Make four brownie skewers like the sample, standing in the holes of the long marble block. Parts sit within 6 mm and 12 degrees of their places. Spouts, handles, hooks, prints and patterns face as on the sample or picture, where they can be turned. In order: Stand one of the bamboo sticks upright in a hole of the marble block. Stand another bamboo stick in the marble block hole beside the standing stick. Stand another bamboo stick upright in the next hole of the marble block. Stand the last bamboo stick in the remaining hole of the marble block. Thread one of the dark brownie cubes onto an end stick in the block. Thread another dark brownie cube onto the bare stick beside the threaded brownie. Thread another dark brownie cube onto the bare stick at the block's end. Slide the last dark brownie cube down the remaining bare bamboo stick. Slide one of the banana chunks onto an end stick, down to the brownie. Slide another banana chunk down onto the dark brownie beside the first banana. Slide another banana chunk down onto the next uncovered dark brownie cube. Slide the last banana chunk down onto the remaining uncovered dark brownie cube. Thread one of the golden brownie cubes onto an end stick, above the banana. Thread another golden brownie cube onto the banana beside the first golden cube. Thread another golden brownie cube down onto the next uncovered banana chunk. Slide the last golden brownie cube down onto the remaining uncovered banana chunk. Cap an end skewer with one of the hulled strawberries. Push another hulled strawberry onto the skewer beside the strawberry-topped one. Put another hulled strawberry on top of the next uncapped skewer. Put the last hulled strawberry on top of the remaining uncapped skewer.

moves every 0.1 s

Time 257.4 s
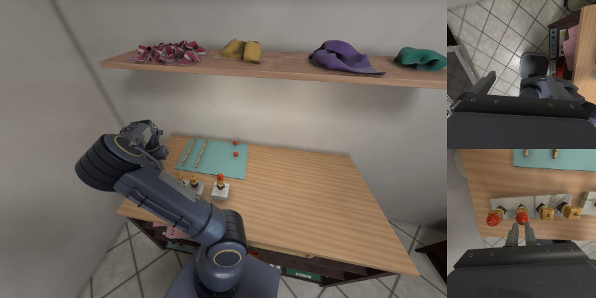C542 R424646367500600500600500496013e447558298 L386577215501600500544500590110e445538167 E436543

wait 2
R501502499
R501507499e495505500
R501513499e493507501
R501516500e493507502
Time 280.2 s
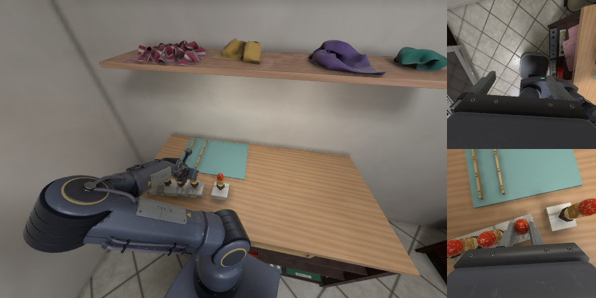C542 R462659365515586548595500470031e442562275 L386577215501600500544500590110e445538167 E436543

hold
hold
hold
R501500500500500500514
hold
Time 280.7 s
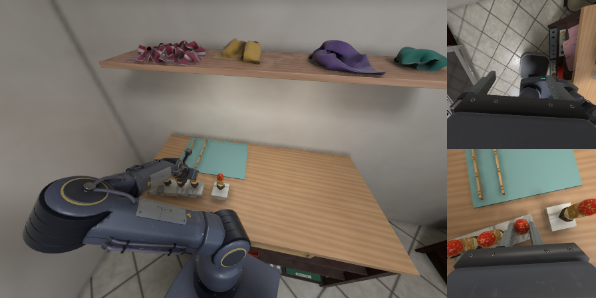C542 R462659365515586549595500470033e441562274 L386577215501600500544500590110e445538167 E436543

hold
hold
R501496499
R500489495499500500500
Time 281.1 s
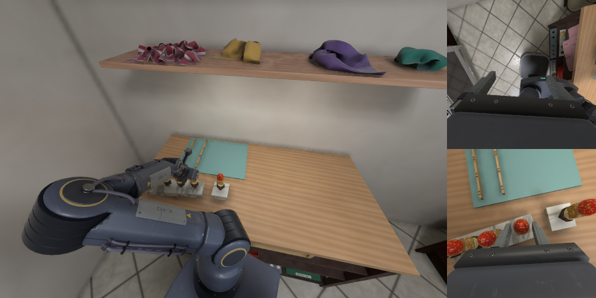C542 R462658364515586548595500470045e442562274 L386577215501600500544500590110e445538167 E436543

R498481491
R496476488
R493474485
R486472479
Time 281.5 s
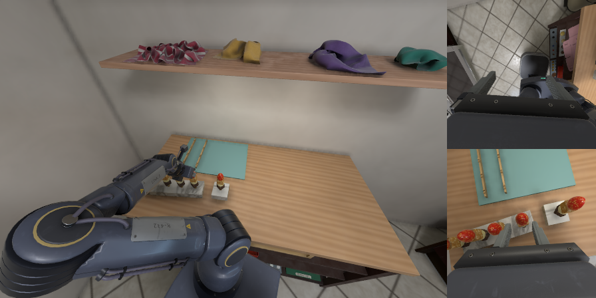C542 R460648359515587548595500470045e444562263 L386577215501600500544500590110e445538167 E436543

R480471474
R478471471
R480475474500500500525
R485481480e506512474
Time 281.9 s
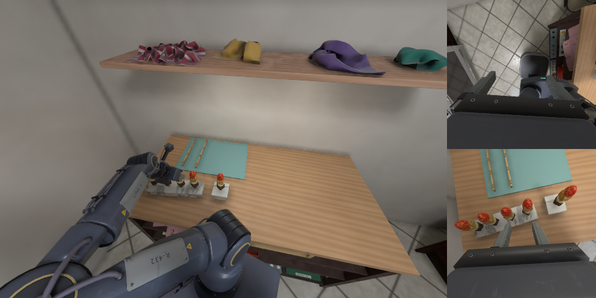C542 R450636347515586548596500470045e448568245 L386577215501600500544500590110e445538168 E436543

R491488487
R496495494
hold
hold
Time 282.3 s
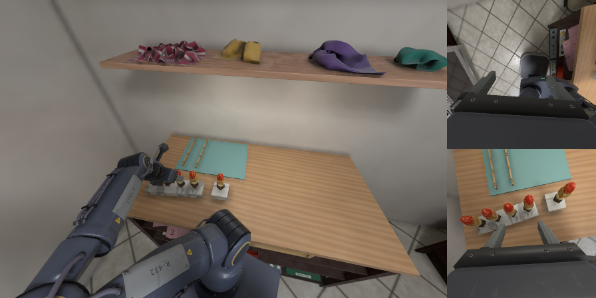C542 R448634345515586548595500470070e449570240 L386577215501600500544500590110e445538167 E436543

hold
hold
hold
hold
